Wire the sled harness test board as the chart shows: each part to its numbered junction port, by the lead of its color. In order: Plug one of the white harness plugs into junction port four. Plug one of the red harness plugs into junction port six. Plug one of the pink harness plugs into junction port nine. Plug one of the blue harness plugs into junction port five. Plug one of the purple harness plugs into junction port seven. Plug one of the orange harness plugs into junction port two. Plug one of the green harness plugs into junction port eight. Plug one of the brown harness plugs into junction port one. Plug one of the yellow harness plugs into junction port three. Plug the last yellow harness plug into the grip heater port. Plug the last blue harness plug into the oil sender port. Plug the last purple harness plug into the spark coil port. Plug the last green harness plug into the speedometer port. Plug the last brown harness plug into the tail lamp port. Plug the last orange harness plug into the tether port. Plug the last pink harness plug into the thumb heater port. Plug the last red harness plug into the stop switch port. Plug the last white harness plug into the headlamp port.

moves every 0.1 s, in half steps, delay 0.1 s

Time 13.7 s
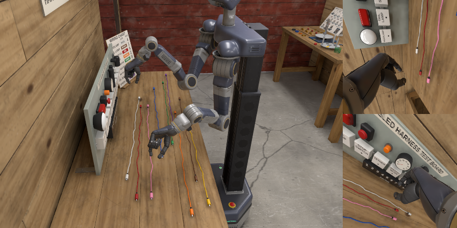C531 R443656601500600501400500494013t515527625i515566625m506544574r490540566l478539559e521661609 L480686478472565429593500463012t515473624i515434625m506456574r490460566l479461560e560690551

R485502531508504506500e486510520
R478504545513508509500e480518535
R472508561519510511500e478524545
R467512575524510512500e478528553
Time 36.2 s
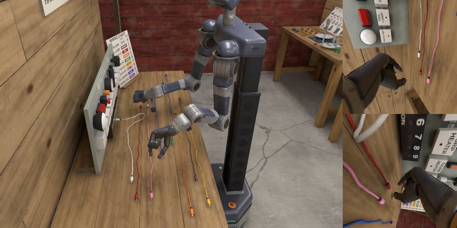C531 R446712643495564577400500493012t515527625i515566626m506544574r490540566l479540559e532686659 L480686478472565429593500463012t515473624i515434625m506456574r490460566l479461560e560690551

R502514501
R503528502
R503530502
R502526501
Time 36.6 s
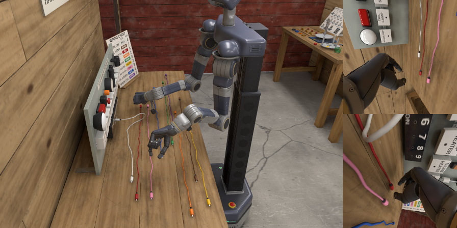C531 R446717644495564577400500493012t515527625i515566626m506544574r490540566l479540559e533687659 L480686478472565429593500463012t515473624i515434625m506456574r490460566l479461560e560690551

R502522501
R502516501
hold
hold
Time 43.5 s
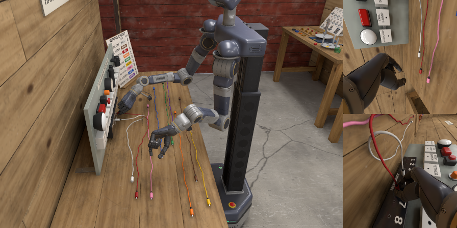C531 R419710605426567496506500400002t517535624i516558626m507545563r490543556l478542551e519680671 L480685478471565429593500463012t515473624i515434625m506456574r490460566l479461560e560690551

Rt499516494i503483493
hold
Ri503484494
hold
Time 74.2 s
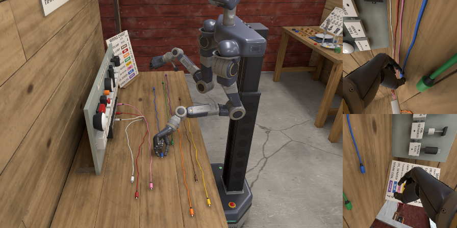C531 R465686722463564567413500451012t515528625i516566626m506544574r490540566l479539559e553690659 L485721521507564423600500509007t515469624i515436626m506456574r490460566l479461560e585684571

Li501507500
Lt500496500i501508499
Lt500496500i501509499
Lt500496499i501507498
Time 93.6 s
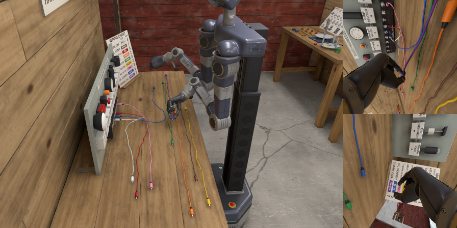C531 R465686722463564567413500451012t515528625i516566626m506544574r490540566l479539559e553690659 L497702586482564425597500477001t516466624i516444625m507455563r490458556l478458551e562690550

L437486527500536500500
L432488528500536500500
L430490526502536501500
L432490528502538501500
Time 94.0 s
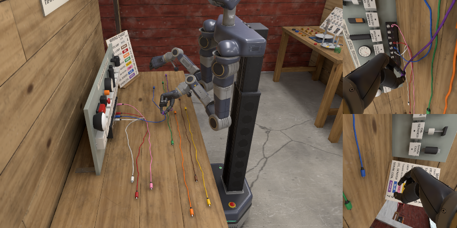C531 R465686722463564567413500451012t515528625i516566626m506544574r490540566l479539559e553690659 L482699592464564432588499452001t516466624i516444625m507455563r490458556l478458551e561690552

L432492528502538501500
L430496526502538501500
L430500526502538501500
L430504526502538501500
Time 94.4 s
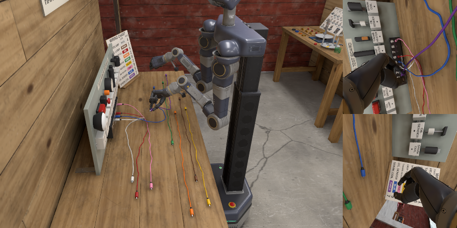C531 R465686722463564567413500451012t515528625i516566626m506544574r490540566l479539559e553690659 L465697599446564446570499429001t516466624i516444625m507455563r490458556l478458551e558690554

L430504526502536501500
L428504525502536501500
L428506525501538498500
L428506525501538498500
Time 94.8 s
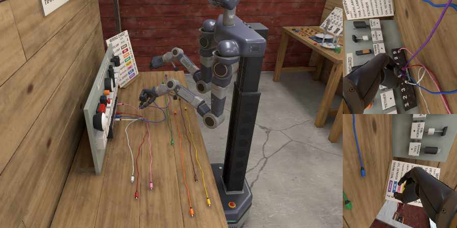C531 R465686722463564567413500451012t515528625i516566626m506544574r490540566l479539559e553690659 L449698606433564462548499412001t516466624i516444625m507455563r490458556l478458551e551689558

L432508523502538501500
L436510521502536501500e451488514
L441512517503534500500
L448514512503532500500
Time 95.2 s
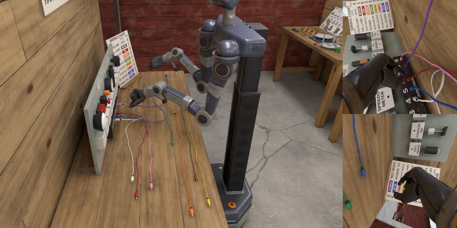C531 R465686722463564567413500451012t515528625i516566626m506544574r490540566l479539559e553690659 L434700612425564482523499403001t516466624i516444625m507455563r490458556l478458551e539686561

L457514509503522500500
L468512507501512498500
L483506503500506500500
L494502501
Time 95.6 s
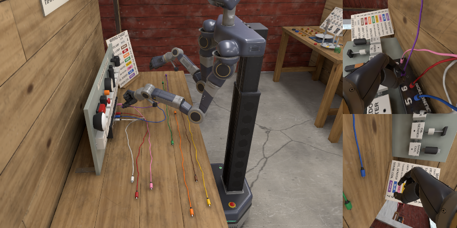C531 R465686722463564567413500451012t515528625i516566626m506544574r490540566l479539559e553690659 L424703615424564493509499400001t516466624i516444625m507455563r490458556l478458551e532684562

L500500500
hold
hold
hold
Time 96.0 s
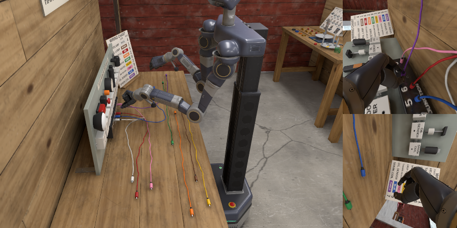C531 R465686722463564567413500451012t515528625i516566626m506544574r490540566l479539559e553690659 L424703615424564494508500400001t516466624i516444625m507455563r490458556l478458551e532684562

hold
L498510499501504498500
L494520501501508498500t501485495
L491520499501508498500
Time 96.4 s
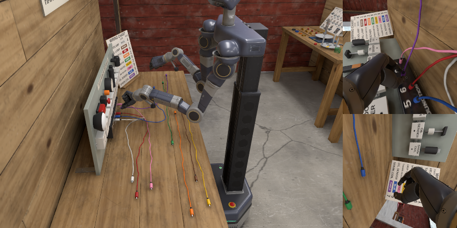C531 R465686722463564567413500451012t515528625i516566626m506544574r490540566l479539559e553690659 L423706615424565496505500400001t516466624i516444625m507455563r490458556l478458551e531683561

L492518497501508498500
L494512498
L496506499
L496502499
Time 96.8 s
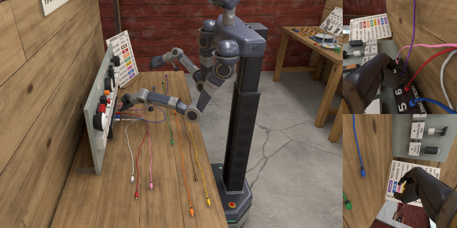C531 R465686722463564567413500451012t515528625i516566626m506544574r490540566l479539559e553690659 L421709615424565499502500400001t516466624i516444625m507455563r490458556l478458551e529682561

L497500498
L497498498
L497498498
L497498498
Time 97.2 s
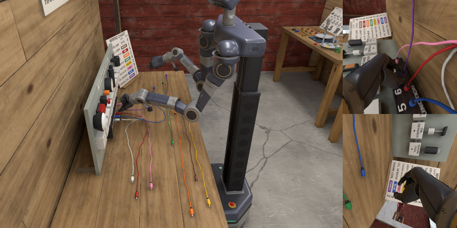C531 R465686722463564567413500451012t515528625i516566626m506544574r490540566l479539559e553690659 L420709615424566499502500400001t516466624i516444625m507455563r490458556l478458551e528682561

L495498497
L493496495
L492496494
L492498494499500502500
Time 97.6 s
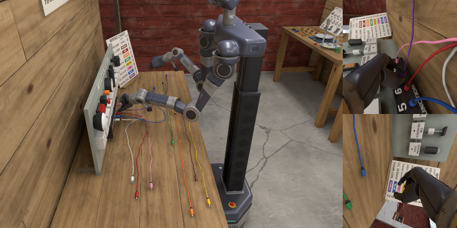C531 R465686722463564567413500451012t515528625i516566626m506544574r490540566l479539559e553690659 L419709615425566499501500400001t516466624i516444625m507455563r490458556l478458551e527681561

L492498494
hold
L493498495
Lt499485495
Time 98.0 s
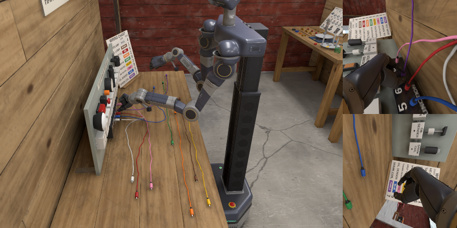C531 R465686722463564567413500451012t515528625i516566626m506544574r490540566l479539559e553690659 L419709615425566499501500400001t517466624i516444625m507455563r490458556l478458551e526681561

hold
hold
L498498499
L500498500t499489497i502512496
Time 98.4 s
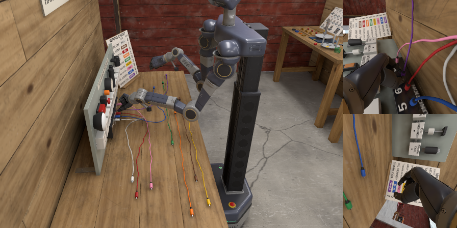C531 R465686722463564567413500451012t515528625i516566626m506544574r490540566l479539559e553690659 L419709615424566499501500400001t516466624i516444625m507455563r490458556l478458551e526681561

L501500498t500496499i501504499
Lt500501500i500499500
Lt501502500i500498500
Lt500503500i499497500
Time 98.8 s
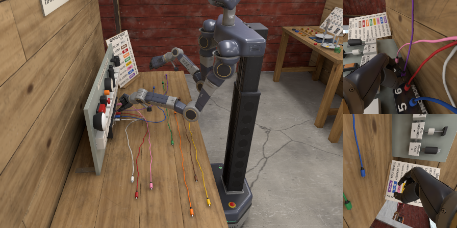C531 R465686722463564567413500451012t515528625i516566626m506544574r490540566l479539559e553690659 L419709615424565499502500400004t516468624i516442626m507455563r490458556l478458551e527681561

Lt500503500
hold
L503498500t499500500i500496499m500500502r500502502l500501501
Lm500501507r500502506l501502505
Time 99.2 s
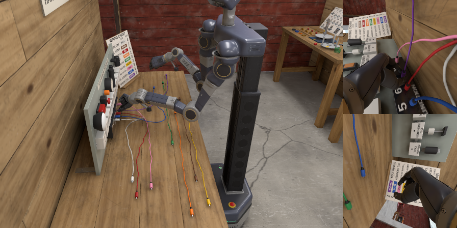C531 R465686722463564567413500451012t515528625i516566626m506544574r490540566l479539559e553690659 L419709615424565499502500400007t516470624i516440626m507455563r490458556l478459551e527681561

Li500497500m500500506r500500505l500501504
Lm500503505r500500503l500501503
Lm500502504r500500502l500500502
Lm500500505r500500502
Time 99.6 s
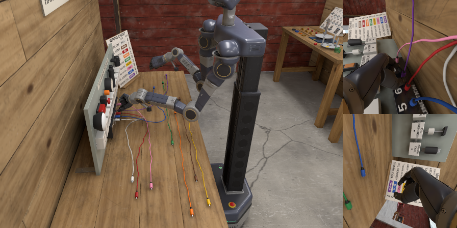C531 R465686722463564567413500451012t515528625i516566626m506544574r490540566l479539559e553690659 L419709615424565499502500400007t516470624i516437626m507458570r490459562l478460556e527681561

Lr500500502l501500502
Lm500499502r500500502
Lr500500502l500500502
L506504499500494500500r500500502l500500502
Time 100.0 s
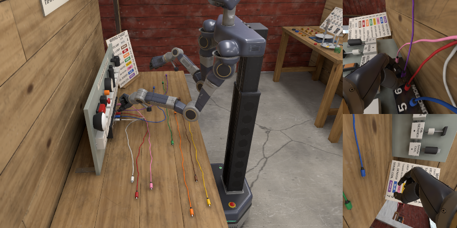C531 R465686722463564567413500451012t515528625i516566626m506544574r490540566l479539559e553690659 L419709615424565499502500400007t516470624i516437626m507457574r490459564l479460558e527681561

L510508500500488503500t499497501i500505500r500501502
L510506500i500506500
Lt500496500i501506500
L501498498500498500500t500494500i501505500
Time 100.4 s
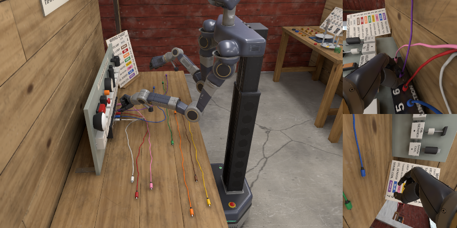C531 R465686722463564567413500451012t515528625i516566626m506544574r490540566l479539559e553690659 L420711615424564495507500400003t515467625i516441626m507457574r490460566l478460559e529682562

L501498498t500492498i501508498
Lt502480492i503521491m500500498r500500498l501500498
Lt504468485i506532483m500500497r500500497
Lt504465483i507534481m500500497l501500497
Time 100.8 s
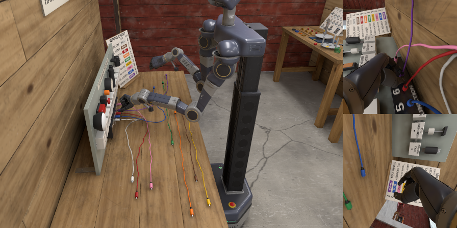C531 R465686722463564567413500451012t515528625i516566626m506544574r490540566l479539559e553690659 L420711615424565494508500400001t515466624i516443626m507457572r490460565l479460558e529682562

Lt505465483m500500497r500500497
L501496496m500500497r500500497l500500498
L499496494m500500497r500500497l500500498
L495496494m500500497r500500497l500500498
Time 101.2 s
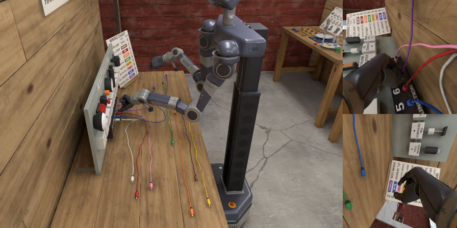C531 R465686722463564567413500451012t515528625i516566626m506544574r490540566l479539559e553690659 L420710615424565494508500400000t515465624i516443626m507457569r490460561l479460555e529682562

L490496493
L485496490m500500497r500499497l500499498
L482494487
L480494486
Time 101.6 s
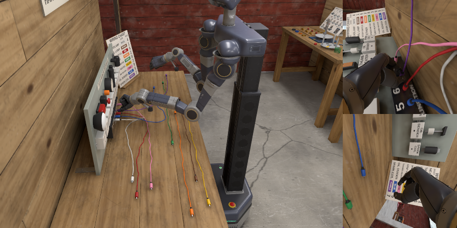C531 R465686722463564567413500451012t515528625i516566626m506544574r490540566l479539559e553690659 L419710615424565495507500400000t516465624i517443626m507456565r490460558l479460553e528682562

L478494487m500499498r500499499l500499498
L476494486
hold
L482496487m500499499r499499499
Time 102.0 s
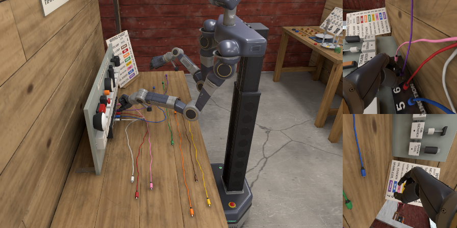C531 R465686722462564567413500451012t515528625i516566626m506544574r490540566l479539559e553690659 L418710614425565495506500400000t516464624i517442626m507455564r490459557l478459551e526681562

hold
hold
L493496493
L500498497t502474489i504527487r500499499
L501498498t501491497i501510497r500499500
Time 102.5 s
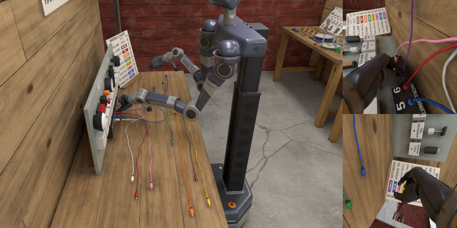C531 R465686722463564567413500451012t515528625i516566626m506544574r490540566l479539559e553690659 L418710615424565495507500400001t516464624i517443626m507455563r490458556l478458551e527681562

Lt501500500i500499500r500501500
Lt501502500i500498500r500501500
Lt501503500i500497500
Lt500504500i500497500
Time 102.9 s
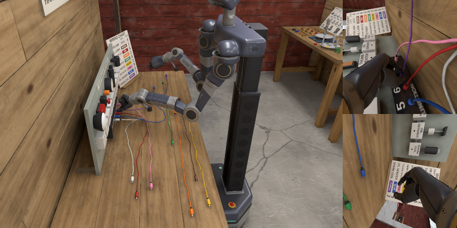C531 R465686722463564567413500451012t515528625i516566626m506544574r490540566l479539559e553690659 L418710614424565494508500400004t516466624i517440626m507455563r490459556l478458551e527682562

Lt499505500i499495499m500502504r500501502l500501504
Lt499503500m500501504r500501506l500501503
Li499498499m499501508r500501505l501502506
Li499500500l500500503
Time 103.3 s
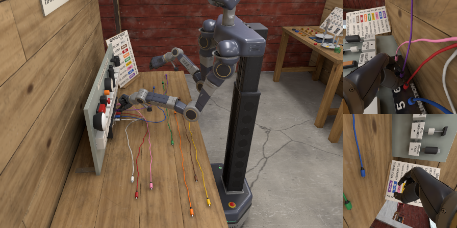C531 R465686722463564567413500451012t515528625i516566626m506544574r490540566l479539559e553690659 L418710614424565494508500400010t516471624i516435625m507456566r490460560l478460554e527682562

L503496500r500500502l500500503
L510478500m500500502r500500502l500500502
L517464500t500501500i499500500m500500502r500500502
L516470499m500500502r500500502
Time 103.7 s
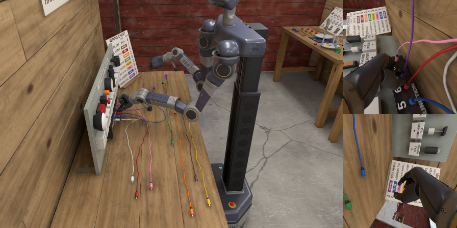C531 R465686722463564567413500451012t515528625i516566626m506544574r490540566l479539559e553690659 L419707615424564494508500400010t515471624i515435626m506456572r490460563l478460558e528682562

L508484499m500500502r500500502l501500501
Lm500500502r500500502
hold
L503498500l500501501
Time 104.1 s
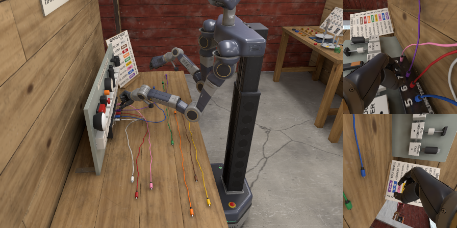C531 R465686722463564567413500451012t515528625i516566626m506544574r490540566l479539559e553690659 L421704615424565494508500400011t515472624i515435626m506457574r490460566l479460559e529682562

hold
L507496500t500501500i500499500
L529480501500494500500
L553462498500486500500
L564456482500482500500
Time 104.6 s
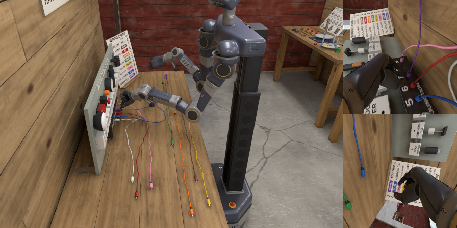C531 R465686722463564567413500451012t515528625i516566626m506544574r490540566l479539559e553690659 L425701615424565492511500401012t515473624i515434626m506457574r490460566l479461560e533684562

L564460462500480500500
L552474434500478500500
L542486412500478500500
L538492402500478500500
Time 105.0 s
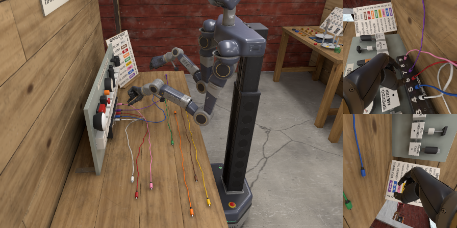C531 R465686722463564567413500451012t515528625i516566626m506544574r490540566l479539559e553690659 L437694604426564480526500403012t515473624i515434626m506457574r490460566l479461560e546688558

L535494398500476500500
L535494398498476499500
L535492398498478499500
L535492398500478500500
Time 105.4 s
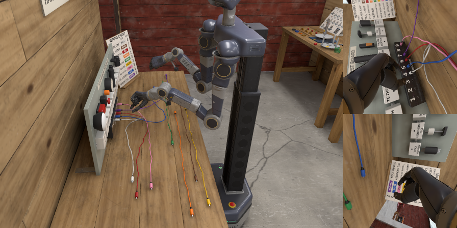C531 R465686722463564567413500451012t515528625i516566626m506544574r490540566l479539559e553690659 L445692582431565468542500409012t515473624i515434626m506457574r490460566l479461560e557690554

L535494398500478500500
L535494398498478499500
L536494400498478499500
L536494400499478502500
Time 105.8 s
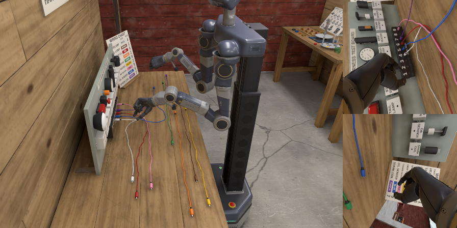C531 R465686722463564567413500451012t515528625i516566626m506544574r490540566l479539559e553690659 L453691559437565457556500417012t515473624i515434626m506457574r490460566l479461560e567690553

L536492400499478502500
L536492400500478500500
L536494400500478500500
L534494399498478499500
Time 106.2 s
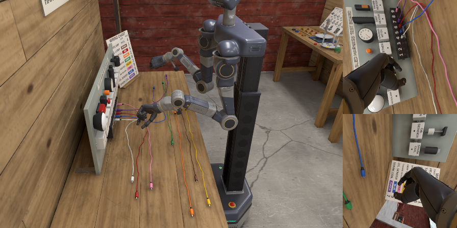C531 R465686722463564567413500451012t515528625i516566626m506544574r490540566l479539559e553690659 L461689536444564448569501428012t515473624i515434626m506457574r490460566l479461560e573689554

L533492401498478499500
L535492402500478500500
L536492400500478500500
L536492400500478500500
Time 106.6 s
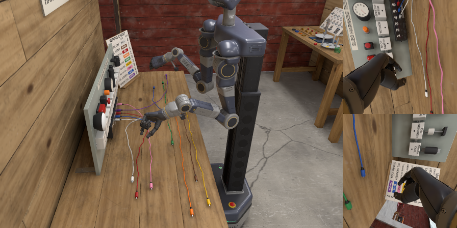C531 R465686722463564567413500451012t515528625i516566626m506544574r490540566l479539559e553690659 L468688514454564439580500440012t515473624i515434626m506457574r490460566l479461560e571689556

L534494399500478500500
L534494399500478500500
L535492402500478500500
L532494413498480499500
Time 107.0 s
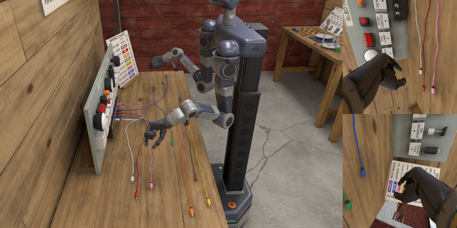C531 R465686722463564567413500451012t515528625i516566626m506544574r490540566l479539559e553690659 L476687491465565432589500454012t515473624i515434626m506457574r490460566l479461560e562690556

L527494426498484499500
L518496457500490500500
L506498487
hold
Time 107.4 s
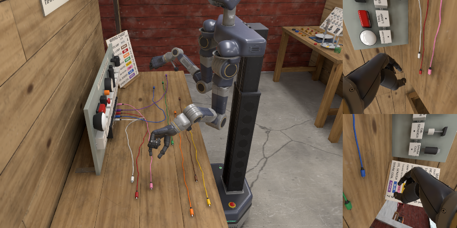C531 R465686722463564567413500451012t515528625i516566626m506544574r490540566l479539559e553690659 L480686478472565429593500463012t515473624i515434626m506457574r490460566l479461560e557690554

hold
L502498501
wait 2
L500498500
hold
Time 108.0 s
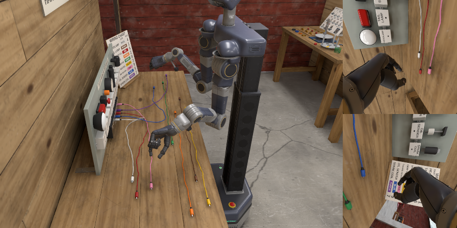C531 R465686722463564567413500451012t515528625i516566626m506544574r490540566l479539559e553690659 L480686478472565429593500463012t515473624i515434626m506457574r490460566l479461560e556690554

L502498501
hold
B499500500
B490499500
B477498500
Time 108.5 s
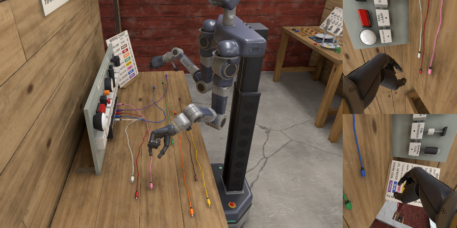C531 R465686722463564567413500451012t515528625i516566626m506544574r490540566l479539559e555690659 L480686478472565429593500463012t515473624i515434626m506457574r490460566l479461560e558690555

B468498500
B470499500
B482499500
hold
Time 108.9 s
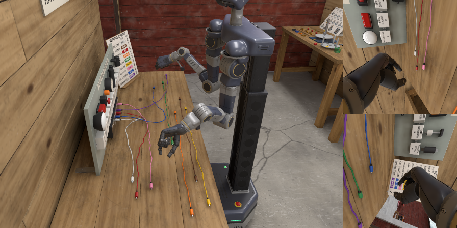C531 R480685724462564567413499451012t515528625i516566626m506544574r490540566l479539559e567690660 L495685480471564429593501463012t515473624i515434626m506457574r490460566l479461560e570690556

hold
hold
hold
hold
